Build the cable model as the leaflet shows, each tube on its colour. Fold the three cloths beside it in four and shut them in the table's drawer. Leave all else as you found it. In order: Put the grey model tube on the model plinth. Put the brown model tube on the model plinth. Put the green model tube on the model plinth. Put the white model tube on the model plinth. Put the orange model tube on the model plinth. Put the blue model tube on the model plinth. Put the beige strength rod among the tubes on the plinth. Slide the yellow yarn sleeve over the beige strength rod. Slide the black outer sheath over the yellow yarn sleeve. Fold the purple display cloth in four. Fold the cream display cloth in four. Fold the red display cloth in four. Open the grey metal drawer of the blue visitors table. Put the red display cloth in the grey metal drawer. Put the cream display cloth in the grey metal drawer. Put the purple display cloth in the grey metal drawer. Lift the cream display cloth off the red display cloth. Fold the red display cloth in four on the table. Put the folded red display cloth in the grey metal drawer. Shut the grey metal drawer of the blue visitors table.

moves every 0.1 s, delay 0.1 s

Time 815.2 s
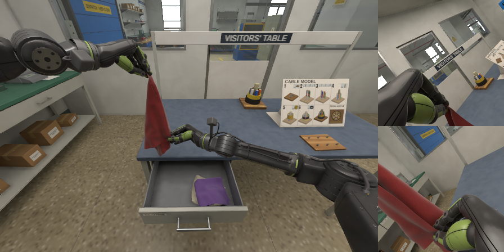C536 R481591357403525494494500600000t514540625i522549625m505547625r487547622l473549610e594578296 L469529359544574550452567444000t511458624i519451625m502450626r487453622l472451610e384518267 E500536

Le494520510
Le494520510
Le495521511
Le497521512
Le498520511
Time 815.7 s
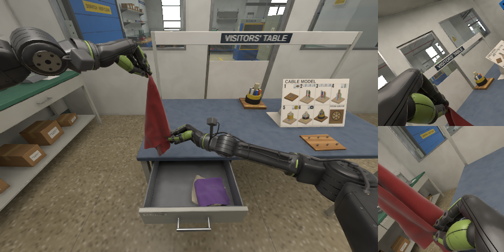C536 R481591357403525494494500600000t514540625i522549625m505547625r487547622l473549610e594578296 L469528359544574550452567444000t511458624i519451625m502450626r487453622l472451610e381528272 E500536

Le499519511
Le500520511
Le501519511
L501500499e502520512
Le503519512
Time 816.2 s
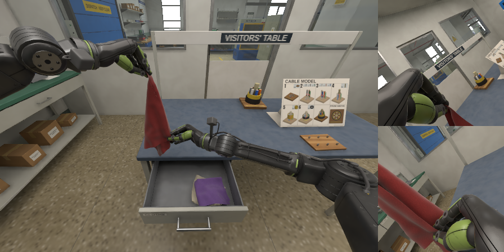C536 R481591357404525494494500600000t514540625i522549625m505547625r487547622l473549610e594578296 L469528359545574550452567444000t511458624i519451625m502450626r487453622l472451610e381537276 E500536

L502500498500500501500e504521513
Le505521513
R502498499 Le506519512
R504498499501500498500 L501500499
R508496499502501496500
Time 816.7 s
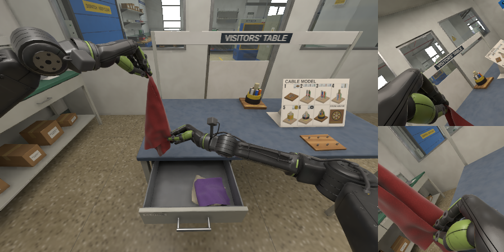C536 R482591357404527494494500600000t514540625i522549625m505547625r487547622l473549610e595577296 L469529358544574550452567444000t511458624i519451625m502450626r487453622l472451610e383548283 E500536

R512494498503502494500 L501501498500499500500
R516493498503502493500 L501503497500498501500
R519491499503503491500 L501504497499497501500
R522490500504503489500e514470496 L500503497499496500500
R523490499505503488500e513470495 L501504497499497500500
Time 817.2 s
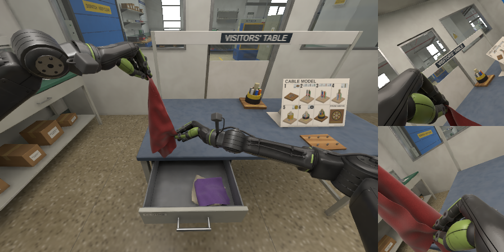C536 R491588357409541500498495600000t514540625i522549625m505548625r487547622l473549610e601567294 L469530358542575551454566441000t511458624i519451625m502450626r487453622l472451610e382548282 E500536

R523490499505504488500e513475493 L500504497499497501500
R523490499505504488500e511476493 L500505497499496501500
R521491498504503488500 L501506496499496501500
R519490497504503488500 L501507497499495501500
R519490497505504488500 L501509497498494501500
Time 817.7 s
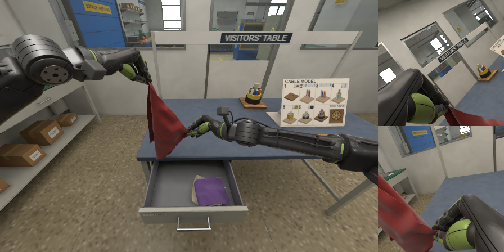C536 R502584357419558509502487599000t514540625i522549625m505548625r487547622l473549610e606557291 L469533357538576552457564437000t511458624i519451625m502450626r487453622l472451610e382548282 E500536

R518490496505504488500 L501510497498494501500
R518490496505503488500 L501509497499494501500
R518490496504503488500 L500509497499494501500
R517490497504504489500 L500509497498494501500
R515489497505504489500 L500510497498494501500
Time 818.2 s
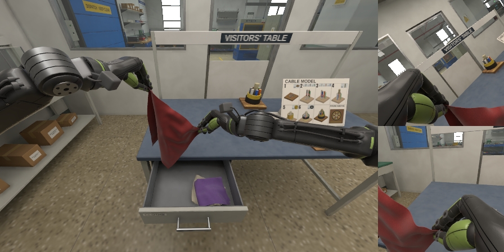C536 R512580356434573520506478597000t514541625i522549625m505548625r487547622l473549610e610549287 L468539356530579554463562431000t511458624i519451625m502450626r487453622l472451610e382549282 E500536

R514489497505504488500 L501511497498493501500
R513489496505503488500 L501511497498493501500
R512489496504503488500e499484497 L501511497498493501500
R512489496504504488500e497483498 L501512497498492501500
R511489497505504488500 L501512497498492501500
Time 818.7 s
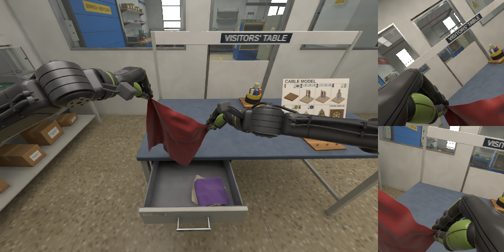C536 R521575355455584532506468594000t514541625i522549625m505548625r487547622l473549610e611540284 L468547355521581554473558423000t512458624i519451625m502450626r487453622l472451610e384550285 E500536

R511489497505504488500 L500513497498492501500
R510489497504504488500 L500512497498492501500
R507488496504503488500 L500513497497492501500
R505488496505503488500 L501513497497491502500
R505488497505504488500 L501514497498491502500
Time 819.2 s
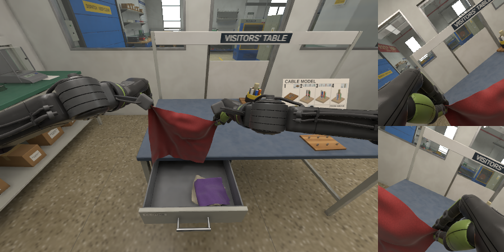C536 R526569354477588541504459591000t514541625i522549625m505548625r487547622l473549610e609534284 L468554354512584553484554418000t512458624i519451625m502450626r487453622l472451610e387551288 E500536

R504489497505504489500 L501514497498491501500
R504490497504503490500e491487502 L500513497497492501500
R503490497503503491500e491486501 L500511498498493501500
R503492497503503492500 L501509498499494501500
R502494497502502493500 L500507498499495501500
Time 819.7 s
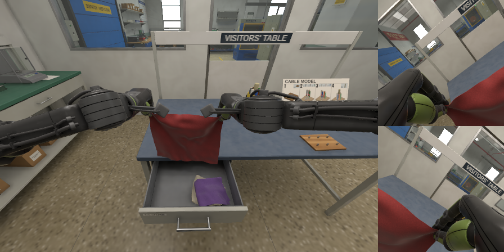C536 R529564353496588548502452588000t514541624i522550625m505548625r487547622l473549610e604527285 L468561354503586551495551414000t512458624i519451625m502450626r487453622l472451610e391552293 E500536

R501495498502501495500 L500505498499496501500
R501496499501501497500 L500503499499497501500
hold
L500499499
hold
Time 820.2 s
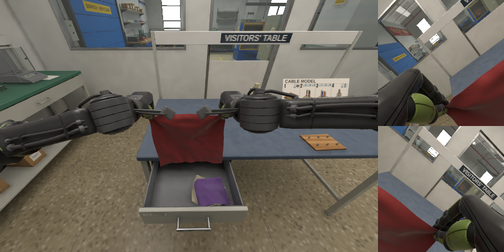C536 R530563353501587549501451587000t514541624i522550625m505548625r487547622l473549610e603525285 L468563353500587550498550413000t512458624i519451625m502450626r487453622l472451610e393552294 E500536

hold
hold
hold
hold
R500499499501500500500
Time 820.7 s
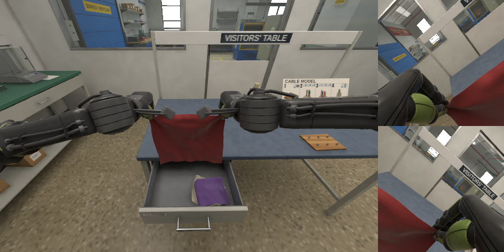C536 R529563353501587549501451587000t514541624i522550625m505548625r487547622l473549610e603525285 L468563353500587550498550413000t512458624i519451625m502450626r487453622l472451610e393552294 E500536

hold
hold
hold
hold
hold
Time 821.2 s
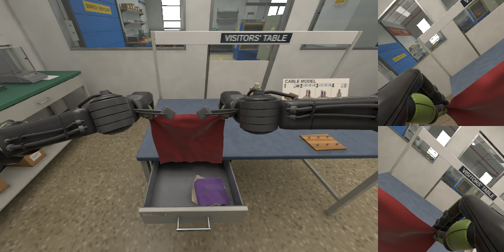C536 R529563353501587550501450587000t514541624i522550625m505548625r487547622l473549610e603526286 L468563353500587550498550413000t512458624i519451625m502450626r487453622l472451610e393552294 E500536

hold
hold
hold
hold
hold
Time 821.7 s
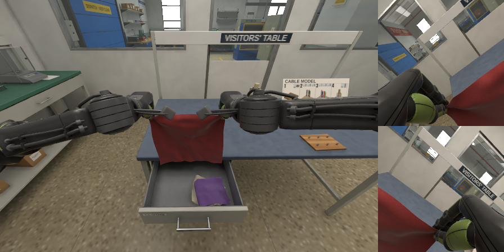C536 R529563353501587550501450587000t514541624i522550625m505548625r487547622l473549610e603526286 L468563353500587550498550413000t512458624i519451625m502450626r487453622l472451610e393552294 E500536

hold
R501501499 L500501499
R501503498 L500504499
R501506498501500500500 L499506498501500499500e496501497
R501509499502500500500 L499508498502500499500
R501512499502500500500 L498511499502500500500
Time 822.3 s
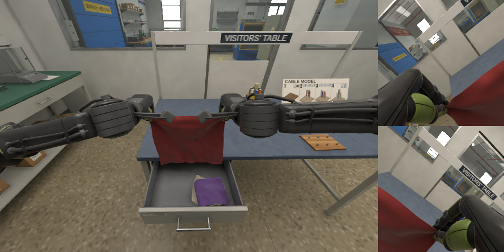C536 R530566353501586551501449586000t514541624i522550625m505548625r487547622l473549610e603527286 L467566353501586551499551414000t512458624i519451625m502450626r487453622l472451610e392553293 E500536

R502513498502500500500 L499514499502500500500
R502512498502500500500 L499513498
R502511499502500500500 L499511498501500500500
R501509499 L498508499501500500500
R501507499501500500500 L498507499501500500500
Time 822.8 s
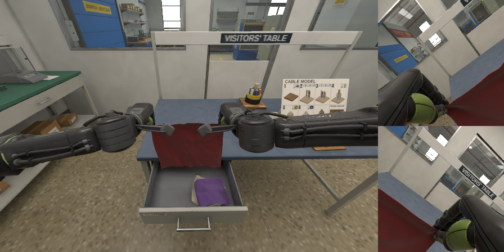C536 R530573353501584554501446584000t514541624i522550625m505548625r487547622l473549610e604532288 L467573353501585553499553415000t512458624i519451625m502450626r487453622l472451610e391557292 E500536

R501505499 L499505499501500500500
R502504499501501500500e500499500 L499504499501500500500
Re499498500
hold
R500499499500500500500
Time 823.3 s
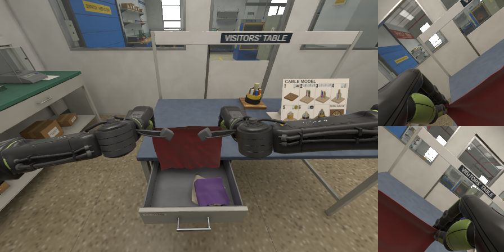C536 R531575353501584555501445584000t514541624i522550625m505548625r487547622l473549610e604532288 L467575353501584554499554416000t512458624i519451625m502450626r487453622l472451610e390559292 E500536

R501499499
hold
hold
hold
B504500500
B514500500
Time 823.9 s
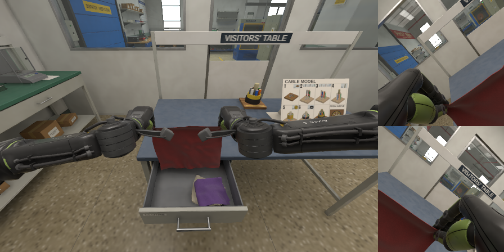C536 R531575353501584555501445584000t514541624i522550625m505548625r487547622l473549610e604532289 L467574353501584555499555416000t512458624i519451625m502450626r487453622l472451610e390559292 E500536

B528500500
B539500501
B545500501
B543500500
B534500500
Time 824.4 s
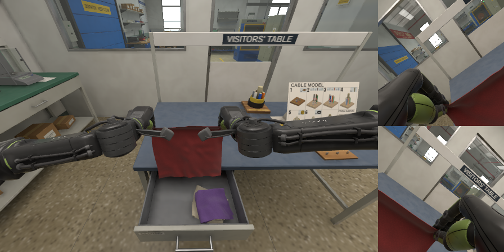C536 R531575352501584554501446584000t514541624i522550625m505548625r487547622l473549610e604532287 L467575353501584554499554416000t512458624i519451625m502450626r487453622l472451610e390559290 E500536

B521500500
hold
hold
hold
hold
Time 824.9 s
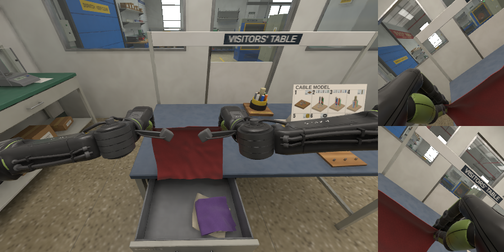C536 R531574352501583555501445583000t514541624i522550625m505548625r487547622l473549610e604532289 L467574353501584555499555416000t512458624i519451625m502450626r487453622l472451610e390559292 E500536

hold
hold
hold
hold
R500498498 L500498498
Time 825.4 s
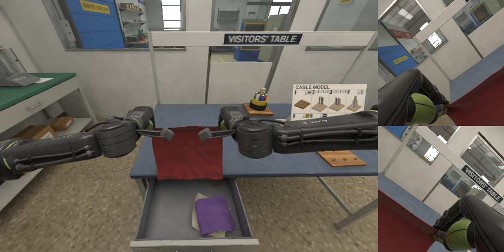C536 R531575352501584555501445584000t514541624i522550625m505548625r487547622l473549610e604532288 L467575353501584554499554416000t512458624i519451625m502450626r487453622l472451610e390559291 E500536

R500499499
hold
hold
hold
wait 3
R501500501 L500501501
